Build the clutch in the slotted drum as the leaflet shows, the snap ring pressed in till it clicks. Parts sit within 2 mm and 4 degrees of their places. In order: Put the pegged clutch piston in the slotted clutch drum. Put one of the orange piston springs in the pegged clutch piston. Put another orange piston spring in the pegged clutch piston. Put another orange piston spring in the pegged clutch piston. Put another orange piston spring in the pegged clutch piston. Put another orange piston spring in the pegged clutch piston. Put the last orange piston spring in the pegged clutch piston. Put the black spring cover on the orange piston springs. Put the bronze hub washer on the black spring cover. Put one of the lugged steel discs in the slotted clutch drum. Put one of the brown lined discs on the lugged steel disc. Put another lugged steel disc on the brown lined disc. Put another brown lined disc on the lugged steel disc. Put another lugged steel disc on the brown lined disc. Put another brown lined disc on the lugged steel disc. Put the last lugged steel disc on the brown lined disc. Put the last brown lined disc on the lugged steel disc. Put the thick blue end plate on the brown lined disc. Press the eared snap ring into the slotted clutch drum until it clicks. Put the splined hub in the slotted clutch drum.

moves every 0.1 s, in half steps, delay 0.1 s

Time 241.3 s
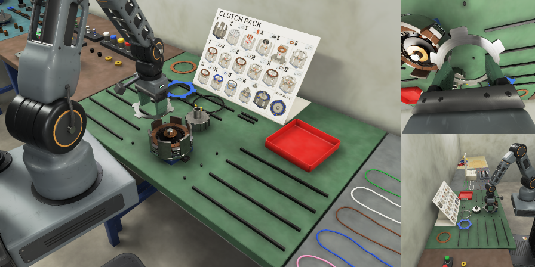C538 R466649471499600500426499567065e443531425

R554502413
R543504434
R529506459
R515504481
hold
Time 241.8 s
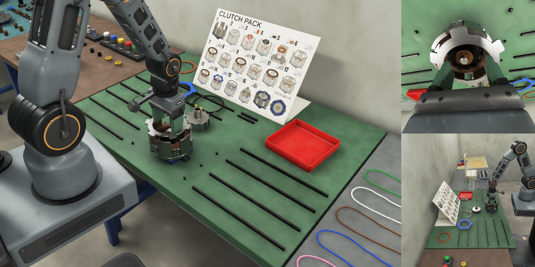C538 R478649452499600500426499567065e447529416

hold
R500500500
hold
R502502501
R502504501500502500500
R504506502
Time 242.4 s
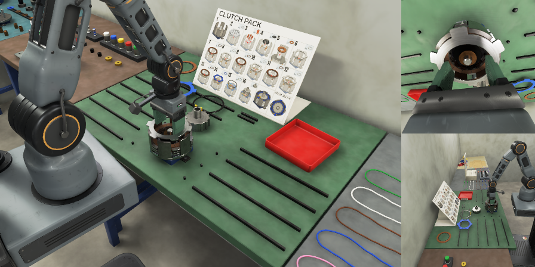C538 R478650451499600500426499567065e448529416

R504506502
R502506501
R500508500
R500508500
R500508500
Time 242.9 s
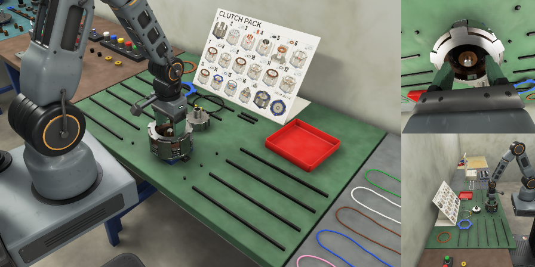C538 R479652452499600500427499568065e449530418

R500508500
R500510500
R500510500
R500508500
R500508500
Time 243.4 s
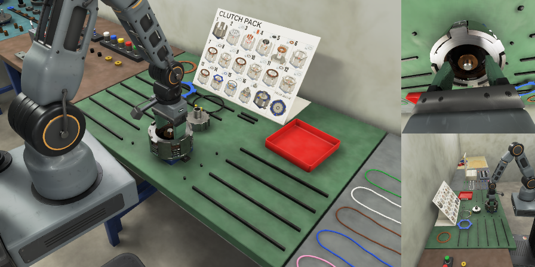C538 R479655452499600500426499568065e451531420

R500508500
R500510500
R500508500
R500504500
hold
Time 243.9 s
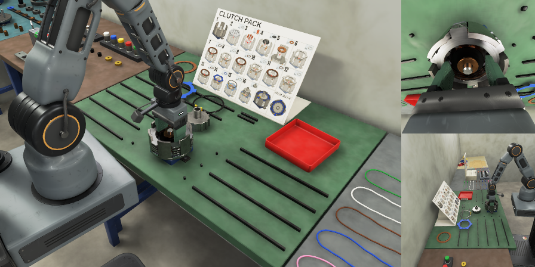C538 R479657452499600500426499568065e452533421

R500500500500500500490
hold
hold
hold
hold
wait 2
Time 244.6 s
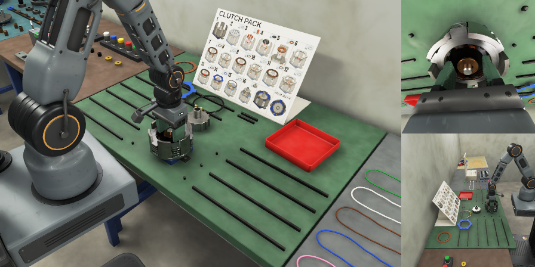C538 R479657452499600500426499568055e452533421

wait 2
R500480500
R502460501500502500485
R501446514499512502500
R505446532497524505500
R509460559497542510500
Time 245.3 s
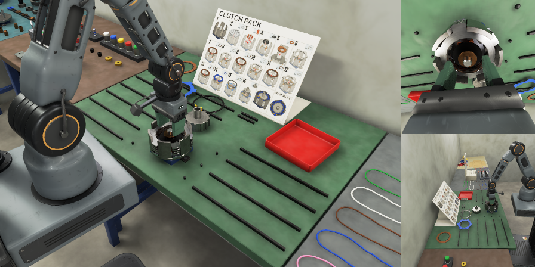C538 R479649454498600500431499572055e448529417

R511478579495556513500
R513488589494564515500
R512488591494566515500
R513486589496566516500
R512486591496566516500
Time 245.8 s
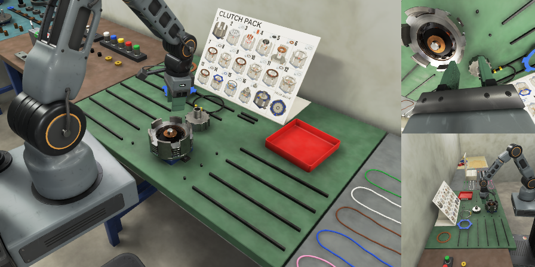C538 R482643475486599499477498597040e453536427

R514488592499566515500
R513488594503564515500
R515486593506564515500
R515486593508566514500
R514486595508566514500
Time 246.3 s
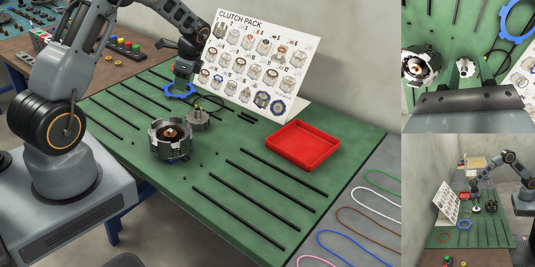C538 R486640499475596511535499594040e458545437

R514486595508566514500
R518486596509566512500
R519486595512566511500
R521486596514566508500
R521484596516566504500
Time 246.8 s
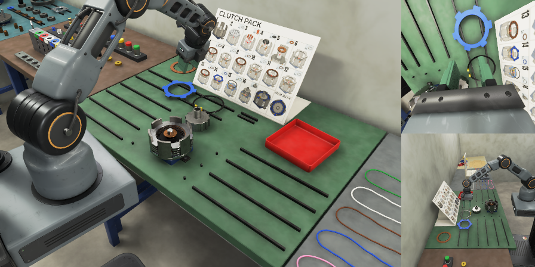C538 R490636524477591533582500557040e460554444

R521484596517566502500
R522484594519566503500
R523486592519564503500
R522486585517560502500
R518488567512550502500
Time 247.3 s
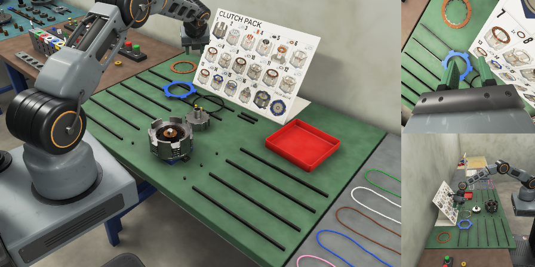C538 R496632549500585553600499502040e457564452

R514490546509534500500
R509494525505518498500
hold
hold
hold
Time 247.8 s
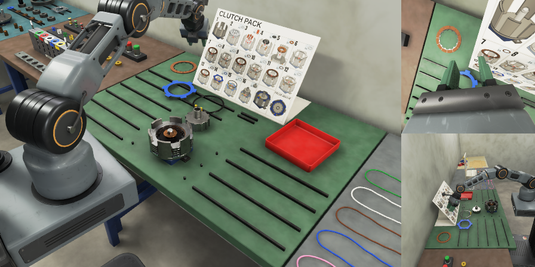C538 R498631557511582556598500481040e456568455

B504500504
B516500515
B532501531
R500504504 B545502545
R498504503 B552502551
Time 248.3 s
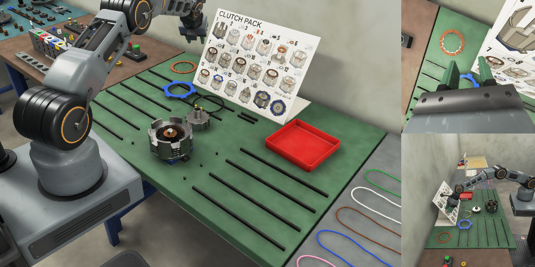C538 R494631568508582557599500487040e459568466

B551502548
B543502540
B529501528
hold
R504496495
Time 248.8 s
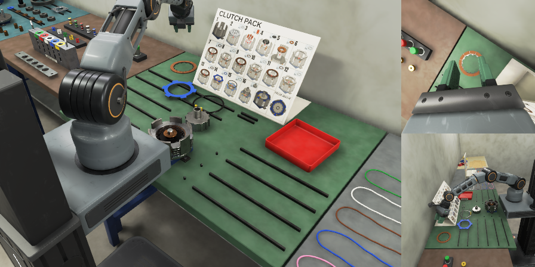C538 R481631593499582557600500501040e461568484

hold
hold
R499504502
hold
hold
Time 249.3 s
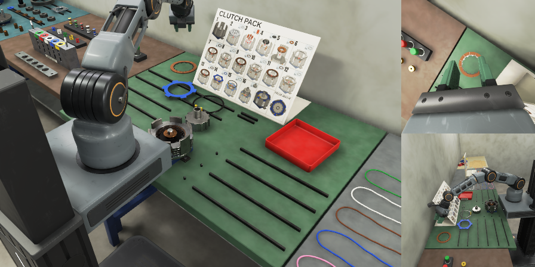C538 R482631592500582557600500500040e461568484

hold
R500520500
R500542500
R500570500
R500586500
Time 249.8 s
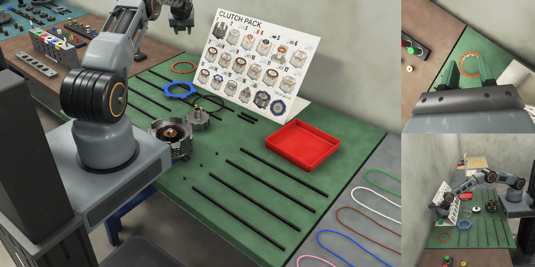C538 R482637592500582557600500501040e462571485

R498596499
R500590500
R500570500
R501546498
R500522500
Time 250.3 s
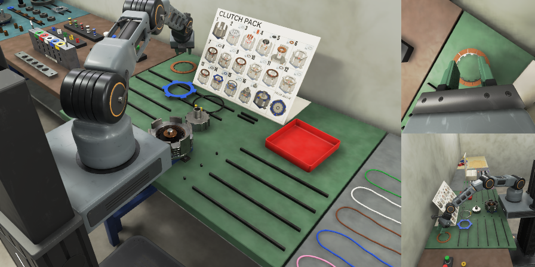C538 R482657592500582557600500501040e462581488

hold
hold
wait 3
R501500498
hold
hold
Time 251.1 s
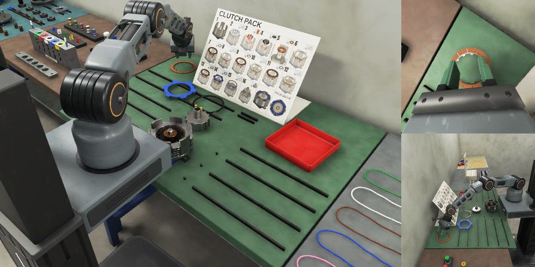C538 R482660592500582557600500501040e462583488

hold
R500512500
R498528499
R497540500
R497540500
R498532499
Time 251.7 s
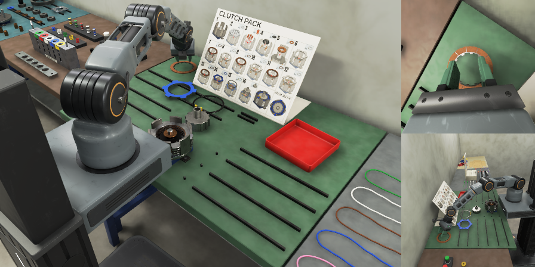C538 R481666592500582557600500501040e463588489

R498524499500502500534
R500514500
R500510500500500500500
hold
hold
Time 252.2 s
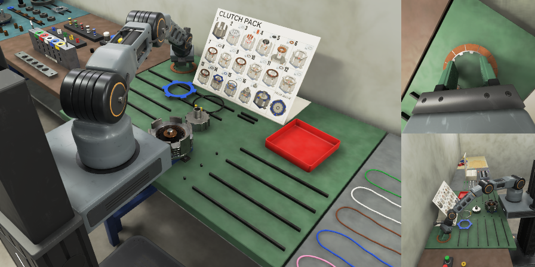C538 R481671591500582557600500500055e463591490

hold
hold
hold
hold
hold
R497484500
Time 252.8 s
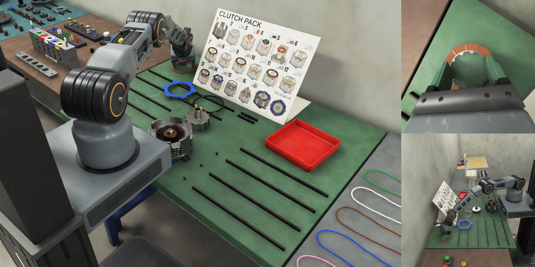C538 R481671591500582557600500500069e463591490

R494466495500498500500
R484462484500488500500
R474476472500476500500
R464488465500468500500
R458494460500464500500
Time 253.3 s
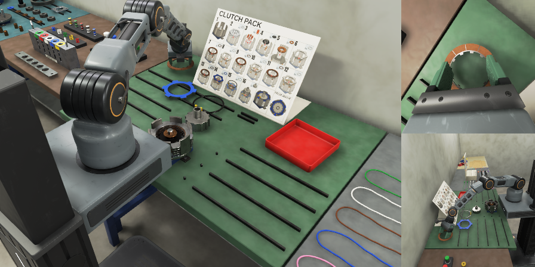C538 R476664586491582557599500515069e462579488

R456496455500462500500
R455498457500460500500
R455498457500460500500
R454498456500460500500
R453498453500462500500
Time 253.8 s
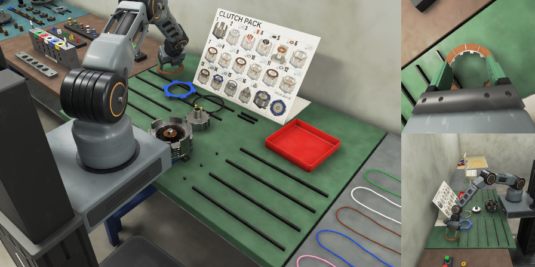C538 R464664575473582551588500548069e461570485

R452500452498462499500
R455500454498462499500
R458502460499464502500
R466510466499468502500
R474518472500474500500
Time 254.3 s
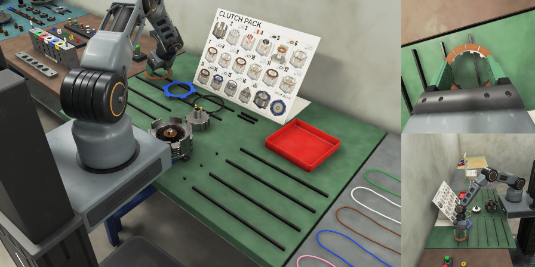C538 R453664564458582539568500574069e459566483

R486524483500486500500
R495522493
R500512500
hold
R500502500500500500490
R500502500500500500490
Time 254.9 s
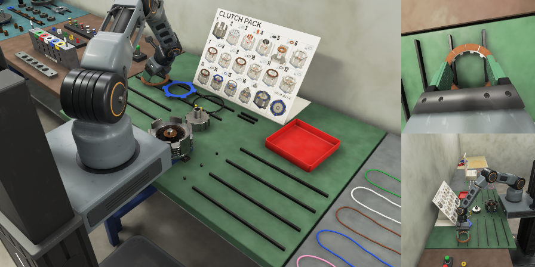C538 R451668562455582536563500578069e459568484

R500502500500500500490
R502502501500500500490
R500502503501500498489
hold
hold
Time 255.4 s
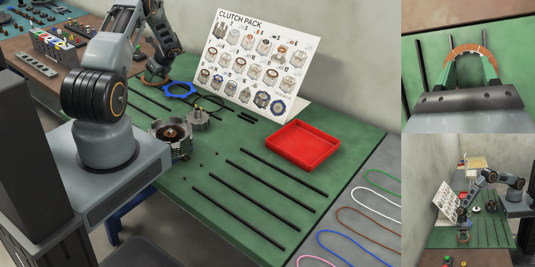C538 R451668562455582536563500578048e459568484

hold
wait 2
R500484500
R500466500500500500494
R501462498498496496500
R503474497495490491500
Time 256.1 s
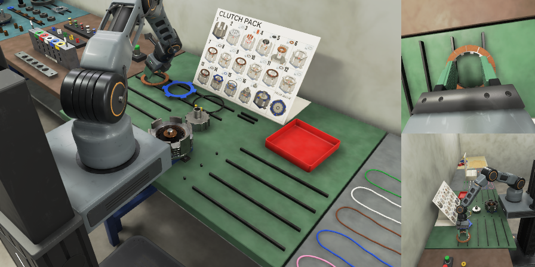C538 R451663561456583535562500579048e459565483

R504488495488478474500
R505498494482466459500
R508502494480458452500
R509504495479458451500
R510502495479458451500
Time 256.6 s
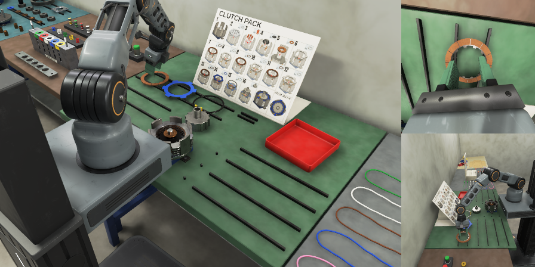C538 R452662560476596514538496592042e455565484

R510500495481460455500
R507500498488474471500
R503500500495490488500
hold
hold
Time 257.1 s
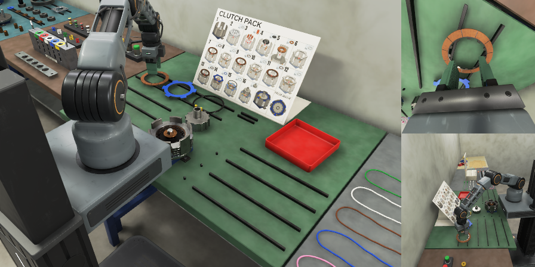C538 R454662560501600500516500599042e448569486

hold
hold
R501518498
R501536498
R502540501
R502532501
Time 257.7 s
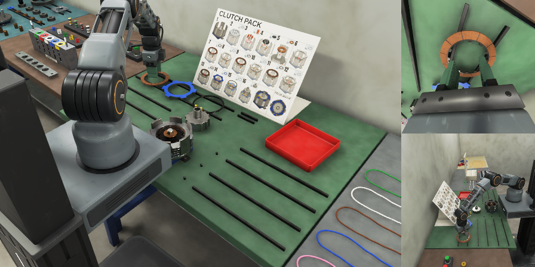C538 R454668560500600500516500599042e448573488

R500520500
R500512500502500501520
hold
R500502500
hold
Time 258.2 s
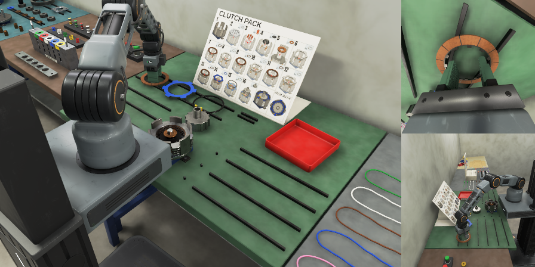C538 R454671560500600501516499599044e449575488

hold
hold
hold
hold
R501482496
R505462488498498499500
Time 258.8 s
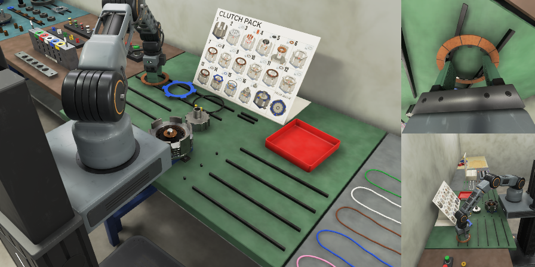C538 R454671560500600500516500599056e449574488

R515454463500490500500
R530464431500482500500
R538470409500478500500
R540474400500476500500
R540478400499474502500
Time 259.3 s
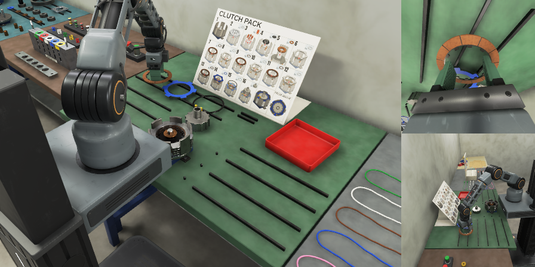C538 R460661544500600501503499600056e452555478

R541480399497474500500
R541478399498474499500
R541478399498474499500
R541478399500474500500
R543480400500474500500
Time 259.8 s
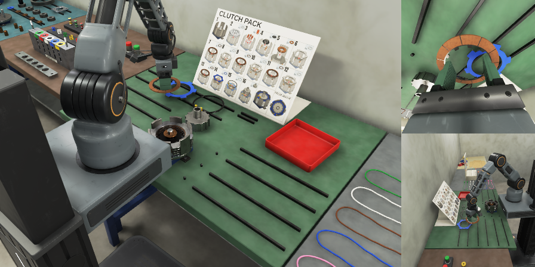C538 R470656518500600500479500598056e457539463

R541478399498474499500
R541478399498476499500
R539480404498476499500
R537482413498478499500
R528486435497482500500
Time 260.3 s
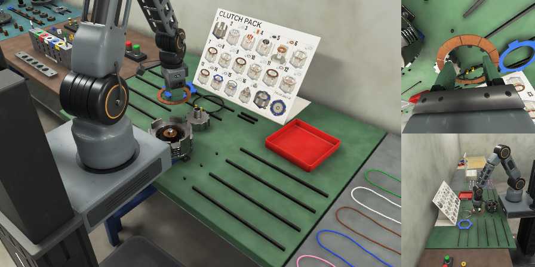C538 R480650492500600501458499591056e459530446

R519490456499488502500
R511496478
hold
R500500500498500499500
hold
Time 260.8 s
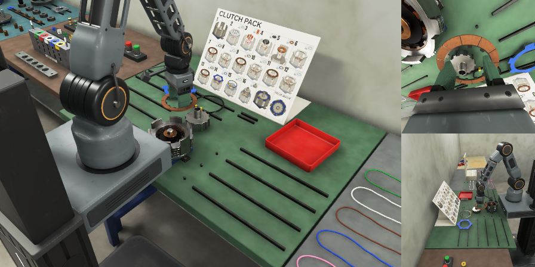C538 R484649484499600500452500588057e460528443

hold
hold
B499500498
B490500490
B474501475
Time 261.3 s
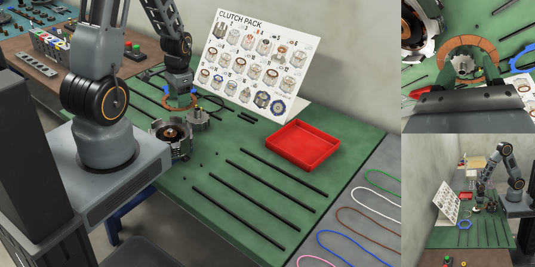C538 R484649483500600499453500588057e460528441

R501496496 B458501463
R499496494 B449501458
B448501457
B454501458
B465501468
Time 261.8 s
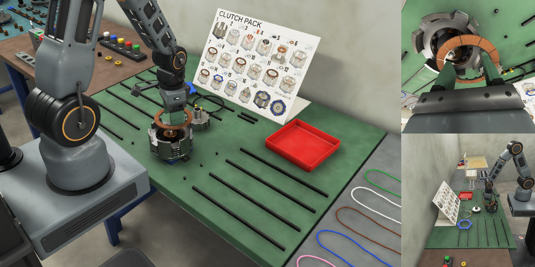C538 R480648455500600500467500594056e449528419

B481500483
R501500503
hold
hold
hold
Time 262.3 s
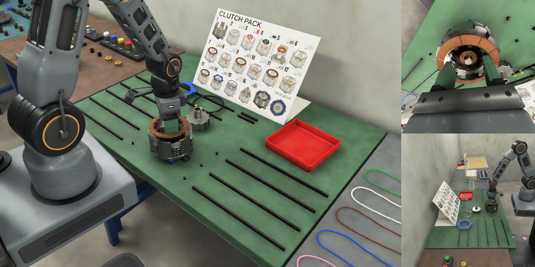C538 R478649451500600500470500595056e446528415

hold
hold
R500500500
hold
hold
